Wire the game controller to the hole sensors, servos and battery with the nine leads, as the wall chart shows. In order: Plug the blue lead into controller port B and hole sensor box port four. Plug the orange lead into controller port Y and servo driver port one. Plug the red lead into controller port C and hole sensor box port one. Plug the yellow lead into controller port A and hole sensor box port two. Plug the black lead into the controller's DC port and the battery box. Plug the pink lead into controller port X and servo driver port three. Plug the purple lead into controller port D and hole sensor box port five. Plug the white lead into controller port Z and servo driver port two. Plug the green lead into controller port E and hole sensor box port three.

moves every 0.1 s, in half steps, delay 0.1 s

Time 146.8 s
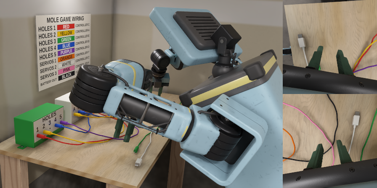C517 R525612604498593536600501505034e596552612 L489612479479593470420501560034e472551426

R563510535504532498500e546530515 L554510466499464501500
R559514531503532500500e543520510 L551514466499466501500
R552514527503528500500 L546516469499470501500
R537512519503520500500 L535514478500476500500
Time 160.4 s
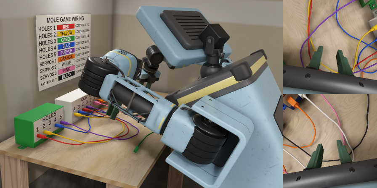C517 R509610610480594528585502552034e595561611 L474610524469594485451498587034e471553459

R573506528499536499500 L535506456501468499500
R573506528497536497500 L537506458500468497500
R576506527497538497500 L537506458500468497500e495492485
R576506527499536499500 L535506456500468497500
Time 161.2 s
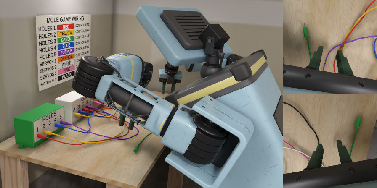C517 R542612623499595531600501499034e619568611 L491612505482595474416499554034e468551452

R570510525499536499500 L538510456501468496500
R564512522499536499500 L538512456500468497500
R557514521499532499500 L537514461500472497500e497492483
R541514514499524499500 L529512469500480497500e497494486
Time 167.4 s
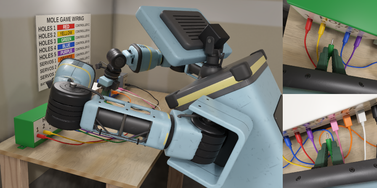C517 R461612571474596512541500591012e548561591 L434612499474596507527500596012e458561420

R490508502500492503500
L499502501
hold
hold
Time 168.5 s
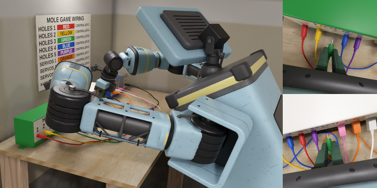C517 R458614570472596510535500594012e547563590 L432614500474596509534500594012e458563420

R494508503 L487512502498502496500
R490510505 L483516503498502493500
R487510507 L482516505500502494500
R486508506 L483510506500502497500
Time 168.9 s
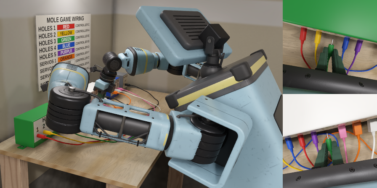C517 R457616571473596509535501594012e546564590 L429616500477597508535500594012e458564421

R485504505 L483502506
R479500508e485494483 L480500509
R475500509500500500500e484496482 L473502511
R475500509 L475502509
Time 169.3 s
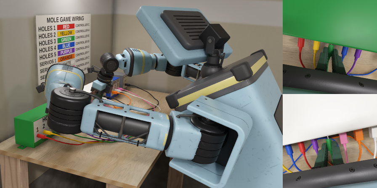C517 R454617572474596509535500594012e543565587 L426617501479597508536500593012e457565424

R475502509 L475502509
R475502509 L478502509
hold
hold
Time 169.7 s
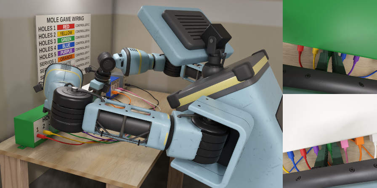C517 R452617573475596509535500594012e541565584 L424617502480598508536500593012e458566426

R493500502 L493502502
R503500497 L501502499
R506500497 L504502498
hold
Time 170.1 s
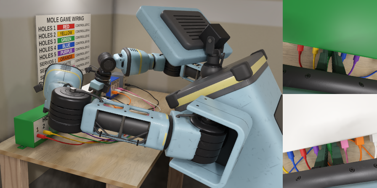C517 R452617573474596510535500594012e542565586 L424617502479597509536500593012e457565424

hold
R503500497499500499511 L503502497499500499510
hold
hold
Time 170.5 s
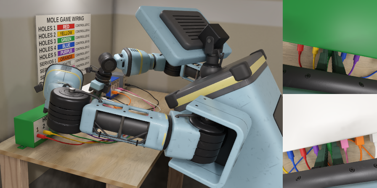C517 R452617573473596510535500594016e542565587 L425617502479597509536500593016e457565424

L500498500
R501498501
R503490500 L503490500
R506480497 L506478497
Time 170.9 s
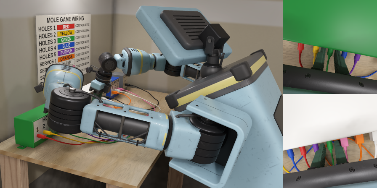C517 R453616572474596509535501594023e543565587 L425617502479597508536500593022e457565424

R513464495 L511462494501500501500
R524450495501500501528 L519450488500500503529
R542446493502500504500 L536448476502500504500e507464466
R559452493503500506500e552466535 L550450465503500508500e508466450
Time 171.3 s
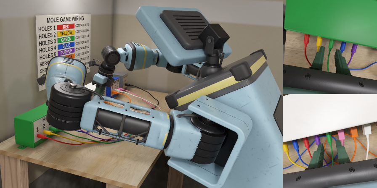C517 R457608571473596510535500594037e545561588 L429608500478597509536500593033e458562422

R575454491502500507500e563468541 L559454454503500511500
R583458490502502507500e569472540 L566458450505500513500
R583462490503502508500 L566462450506500511500
R578462491504500507500 L562464454505500510500
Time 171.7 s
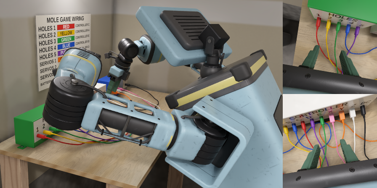C517 R473598570467594512536500593051e559555597 L442598490469594512536500593051e460556409

R559472493502500504500 L547474465502500507500
R537484496500500503500 L530484476502500504500
R517494499 L515494490
hold
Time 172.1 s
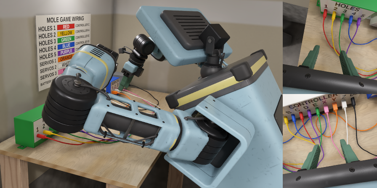C517 R485593568463592514536500593051e570552602 L451593483464592515536499593051e463553401

hold
hold
hold
hold
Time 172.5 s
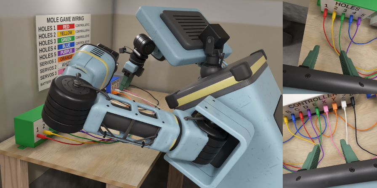C517 R485593568464592513536500593051e570552602 L452593483464592514536499593051e463553401

hold
hold
hold
hold
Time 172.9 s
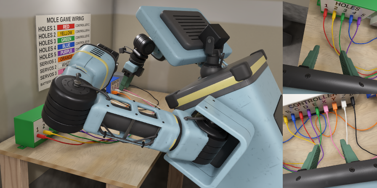C517 R485593568464592513536500593051e570552602 L452593483464592514536499593051e463553401

hold
hold
hold
hold
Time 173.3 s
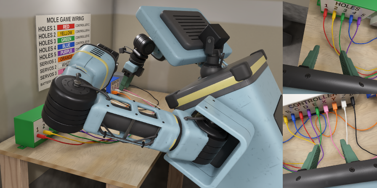C517 R485593568464592513536500593051e570552602 L452593483464592514536499593051e463553401

done
